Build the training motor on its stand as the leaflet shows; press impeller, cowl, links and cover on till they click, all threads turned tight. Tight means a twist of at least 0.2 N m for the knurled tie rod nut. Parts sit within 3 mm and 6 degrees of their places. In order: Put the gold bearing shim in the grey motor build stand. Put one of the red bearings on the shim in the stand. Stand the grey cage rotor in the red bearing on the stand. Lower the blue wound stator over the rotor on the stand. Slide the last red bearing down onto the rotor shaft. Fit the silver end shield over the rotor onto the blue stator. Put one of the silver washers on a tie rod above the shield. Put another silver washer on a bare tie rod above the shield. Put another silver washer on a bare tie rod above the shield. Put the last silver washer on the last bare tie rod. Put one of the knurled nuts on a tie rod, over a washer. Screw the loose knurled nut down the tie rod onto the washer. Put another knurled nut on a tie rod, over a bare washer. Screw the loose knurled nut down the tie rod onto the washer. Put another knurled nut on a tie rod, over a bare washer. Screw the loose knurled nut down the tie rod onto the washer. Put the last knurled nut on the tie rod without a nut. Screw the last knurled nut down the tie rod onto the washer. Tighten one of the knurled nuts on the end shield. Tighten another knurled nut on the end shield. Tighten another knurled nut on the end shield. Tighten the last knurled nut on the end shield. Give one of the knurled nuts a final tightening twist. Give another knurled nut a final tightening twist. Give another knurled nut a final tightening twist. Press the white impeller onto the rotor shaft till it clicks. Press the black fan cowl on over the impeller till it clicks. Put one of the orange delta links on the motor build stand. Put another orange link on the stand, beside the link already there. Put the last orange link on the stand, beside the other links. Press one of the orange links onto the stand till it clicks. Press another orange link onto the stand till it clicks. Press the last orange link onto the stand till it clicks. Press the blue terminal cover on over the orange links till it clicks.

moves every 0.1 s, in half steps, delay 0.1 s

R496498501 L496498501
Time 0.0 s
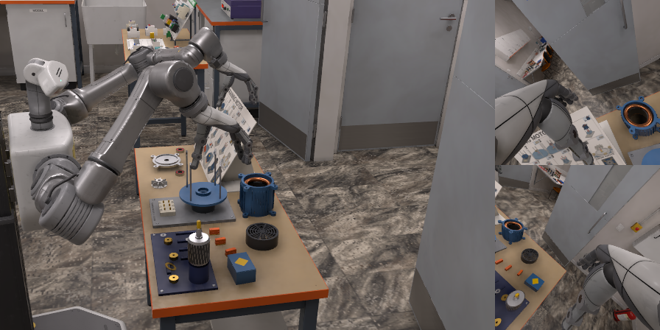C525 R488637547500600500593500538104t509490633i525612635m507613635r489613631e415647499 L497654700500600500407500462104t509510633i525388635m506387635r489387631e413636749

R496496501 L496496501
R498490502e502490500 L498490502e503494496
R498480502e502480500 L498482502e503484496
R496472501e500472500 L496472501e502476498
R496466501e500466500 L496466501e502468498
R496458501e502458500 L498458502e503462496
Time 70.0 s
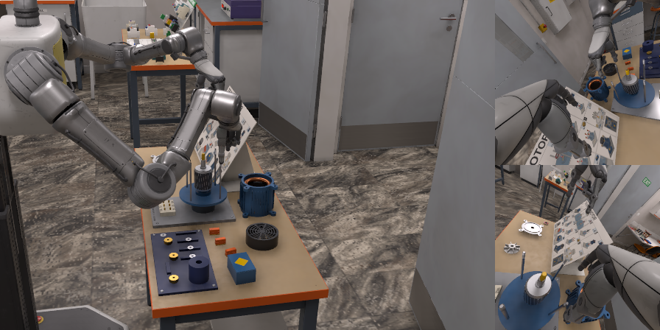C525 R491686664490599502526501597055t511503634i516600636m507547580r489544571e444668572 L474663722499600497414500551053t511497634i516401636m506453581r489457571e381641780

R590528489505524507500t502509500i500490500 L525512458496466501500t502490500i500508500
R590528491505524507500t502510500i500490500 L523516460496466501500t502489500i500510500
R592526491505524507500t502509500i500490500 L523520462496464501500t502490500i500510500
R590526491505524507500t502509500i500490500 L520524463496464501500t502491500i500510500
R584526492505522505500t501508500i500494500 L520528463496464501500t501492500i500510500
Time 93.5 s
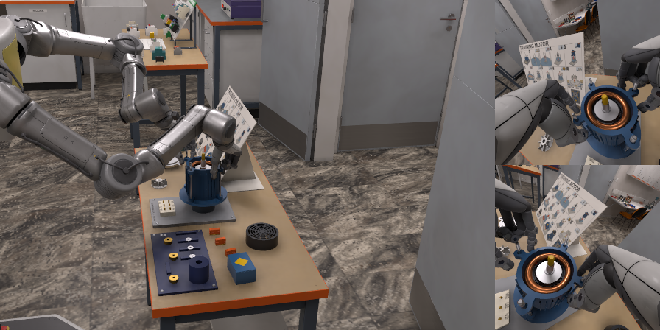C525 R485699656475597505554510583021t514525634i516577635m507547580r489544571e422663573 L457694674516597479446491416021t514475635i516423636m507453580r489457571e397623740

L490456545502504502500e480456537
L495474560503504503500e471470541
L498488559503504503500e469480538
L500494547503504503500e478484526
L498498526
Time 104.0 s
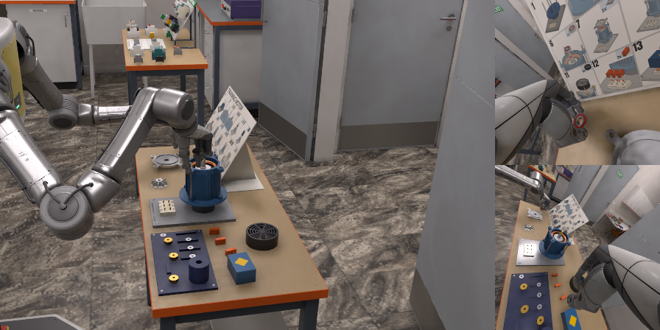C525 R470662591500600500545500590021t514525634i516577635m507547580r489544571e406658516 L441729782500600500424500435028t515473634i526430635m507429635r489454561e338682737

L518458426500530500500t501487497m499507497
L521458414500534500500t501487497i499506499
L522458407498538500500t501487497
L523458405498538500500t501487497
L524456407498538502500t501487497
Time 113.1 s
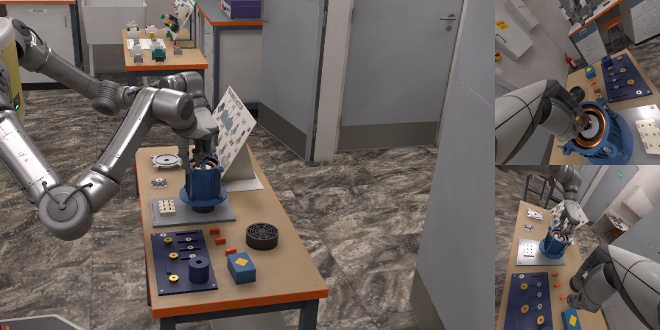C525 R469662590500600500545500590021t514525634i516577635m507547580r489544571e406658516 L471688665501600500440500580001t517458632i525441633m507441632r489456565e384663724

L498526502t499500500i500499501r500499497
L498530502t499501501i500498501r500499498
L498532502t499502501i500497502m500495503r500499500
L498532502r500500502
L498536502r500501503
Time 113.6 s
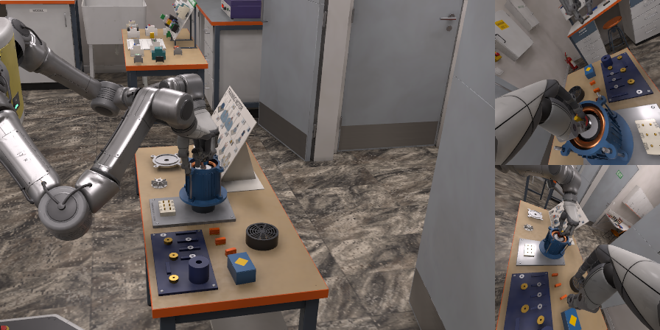C525 R469662590500600500545500590021t514525634i516577635m507547580r489544571e406658516 L471689665501600500440500580003t517461633i525443633m506440632r489455562e384663724

L497534503t499502500i501495501r500501503
L497536503r500501503
L497538503t499502501m501495502
Lt500498500i501496502m501497502
Lt500494499i500499501m500500501
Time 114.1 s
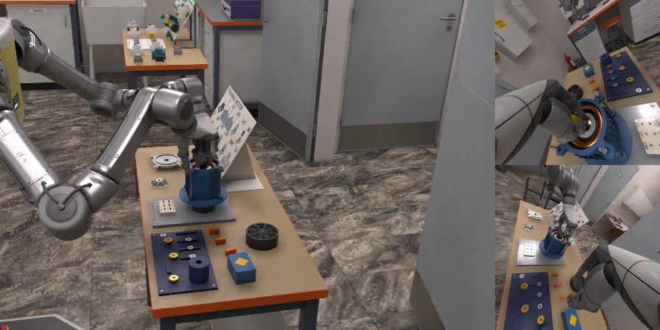C525 R469662590500600500545500590021t514525634i516577635m507547580r489544571e407658516 L472692665501600500440500580009t516464634i525442633m507438633r489456566e383665724

Lt500494499i500498502m500500501
Lt500493498i500499501r500499499
L497518505t501492498r500499498
L497506505t501492498m500501500r500499497
L497500503t501492498r500499497
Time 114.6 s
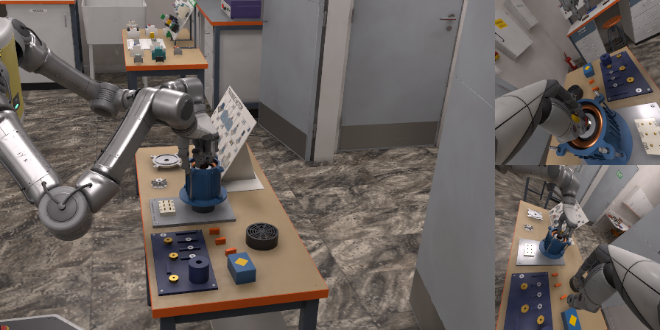C525 R470662590500600500545500590021t514525634i516577635m507547580r489544571e407658516 L471692665500600500440500580008t516464634i525442633m507438634r489455565e383665724

Lt500494499m500501500r500499497
L497500503t500497499r500500499
Lt500501500m500500499r500501502
Lm500499500
Lt500501500i500499500
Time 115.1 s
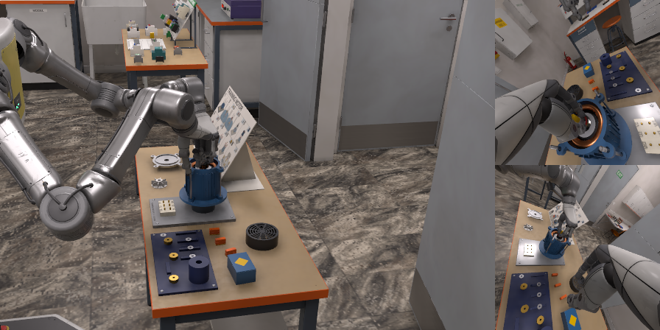C525 R470662590500600500545500590021t514525634i516577635m507547580r489544571e406658516 L471692665500600500440500580009t516464634i525441634m507437634r489455563e383664724

Lt500501500m500499500
Lt500502500i500498500m500498500
L498500502t499504500i500495500m500495500
Lt500503500i500494500m500497500
Lm500498500
hold
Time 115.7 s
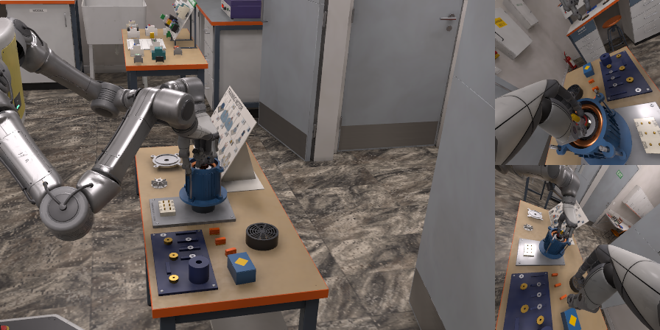C525 R470662590500600500545500590021t514525634i516577635m507547580r489544571e406658516 L471692665500600500440500580017t516468634i525436633m507433634r489455564e383664724

L498486502
L498464502m500499501
L495446505i500498501m500498501r500501503
L492436510t500501501i500497502m500498501r500501505
L484446527500504500500i500497501r500501505e504482517
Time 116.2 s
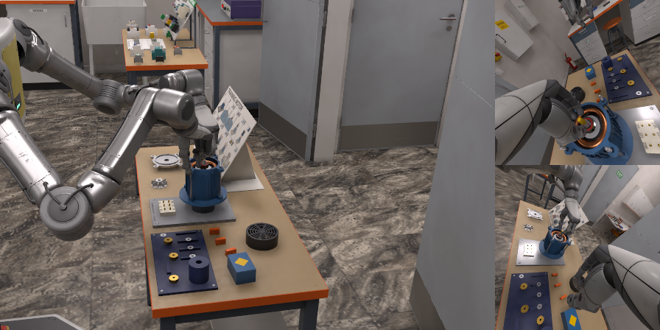C525 R470662590499600500545500590021t514525634i516577635m507547580r489544571e406658516 L471684666500600500440500580020t516468634i525433634m507431635r489456566e384662725

L474466545498506500500t500501500i500498500m500499500
L471484557498506500500i500498500m500499500r500500502
L473494551498506500500
L480498537r500500501
L490498516500502502500
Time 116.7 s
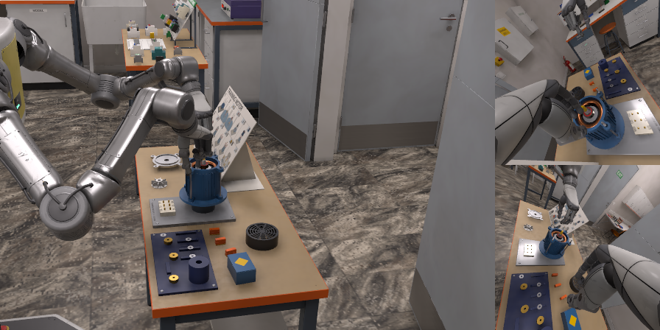C525 R470662590500600500545500590021t514525634i516577635m507547580r489544571e406658516 L465678677501600499444501583023t515469634i525430635m507430635r489456571e380660733

hold
hold
L498500500
hold
hold
Lt498508502i501488501m500495501r500500501
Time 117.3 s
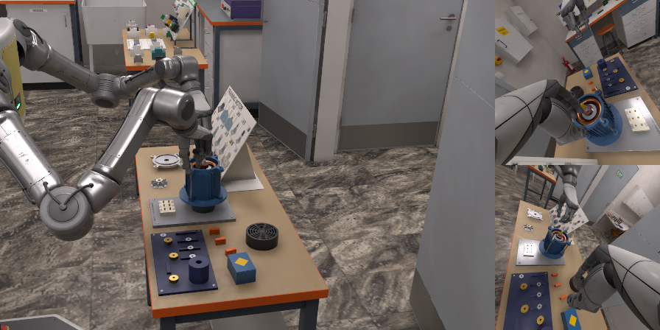C525 R470662590500600500545500590021t514525634i516577635m507547580r489544571e406658516 L465678678500600499445501583023t515469634i525430635m507430635r489457571e379660735

Lt495531501i502463497m501475500r499499514
Lt492551493i501444487m500450492r497474542
Lt493554484i499446478m500441481r498426545
Lt495540480m499455478r497405518
Li499485488r502430493
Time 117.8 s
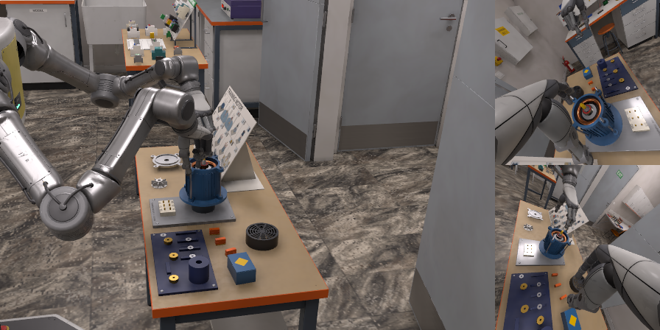C525 R470662590500600500545500590021t514525634i516577635m507547580r489544571e406658516 L465678678500600499445501583104t508519629i526373624m507380628r487428617e379660735

hold
Lt500502497m500498498r502492494
hold
Li499500501m500501501r500501501
L488500516500502498500t500498501i499504504m500505504r500505505
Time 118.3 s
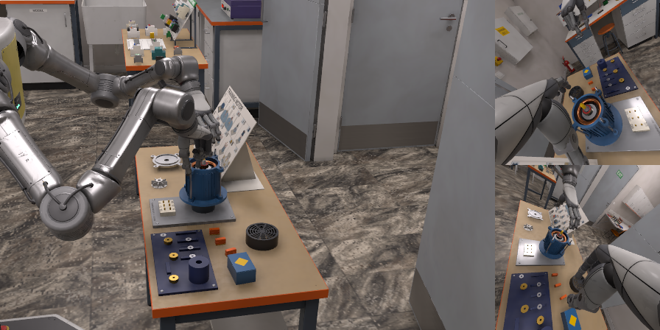C525 R470662590500600500545500590021t514525634i516577635m507547580r489544571e406658516 L465678678500600499445501583104t506539615i525358612m507357612r488357608e379660735

L477500538498504498500t501494504i500507507m500508507r500508508
L466506562498508500500t501492508i500510509m500510509r500510509
L458514581498510500500t501489509i500510509m500511509r500511509
L454524590498510500500t501489507i500511509m500511509r500511508
L454534590496510499500t501489505i500508506r500505504
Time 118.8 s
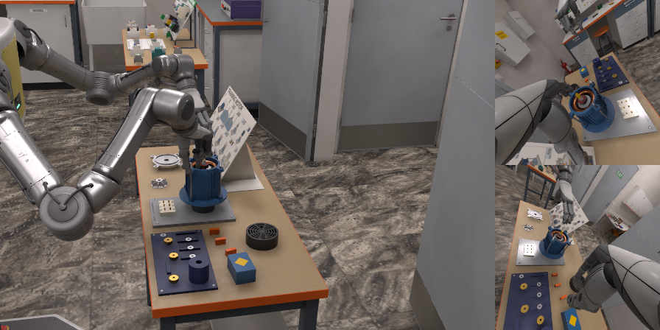C525 R470662590500600500545500590021t514525634i516577635m507547580r489544571e406658516 L459680690501600498449502586104t506530623i525368622m506369623r488369620e371660743

L457544587496510499500t499495503i500504501m500501499r500503503
L458550581498510500500t499505498i500499499m500499499r500500501e447510525
L458552579498510500500t499507497i500503502m500503503r500503502e451508520
L458554581498510500500t500501498i500502502m500503503e455504519
L458554581498510500500t501495501i500503502m500503502
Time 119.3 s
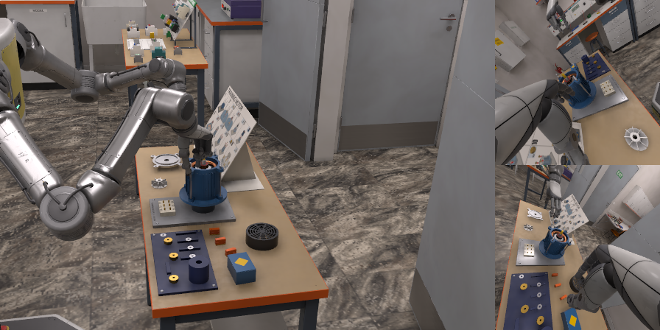C525 R470662590500600500545500590021t514525634i516577635m507547580r489544571e406658516 L447692713502600495458506590104t507526626i525375627m506375628r489375625e354662752

L458556579500510500500i500501501m500501501
L458554579500512498500t500493503i500504502m500503501
L458554579498512500500t499475507i500514505m500509502
L458554579498510500500t500499500i500499500m500499500
L459552577498510500500i500495498m500497499
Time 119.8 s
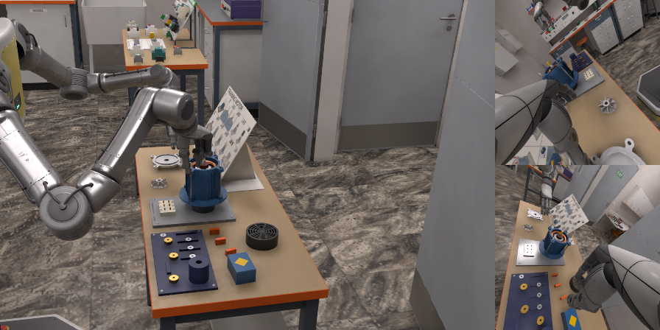C525 R470662591500600500545500590021t514525634i516577635m507547580r489544571e406658516 L437707735503600492468508594104t508513630i525384631m506381631r489377626e344661757

L462550570500508500500
L470550555500506500500
L480548535500504500500t500501500
L490544516
L497528503502502500500
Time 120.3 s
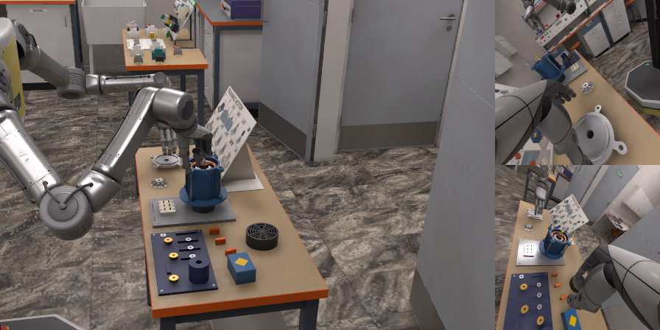C525 R470662591500600500545500590021t514525634i516577635m507547580r489544571e406658516 L428721752503599490474510596104t508519628i525379629m506379630r489377626e341661758

L498510500
hold
L497498497
hold
hold
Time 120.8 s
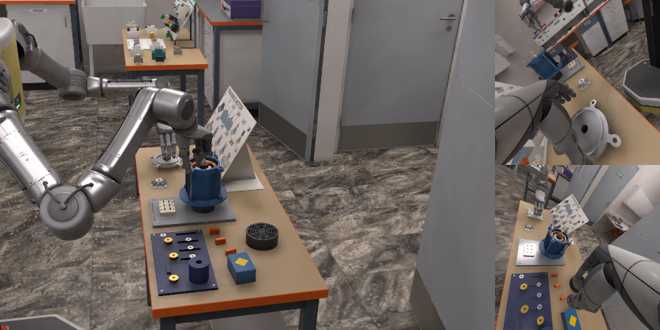C525 R470662591500600500545500590021t514525634i516577635m507547580r489544571e406658516 L428725752503600491475510596104t508519628i525379629m506379630r489377626e342662757

hold
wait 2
L499496496
hold
hold
L498520498
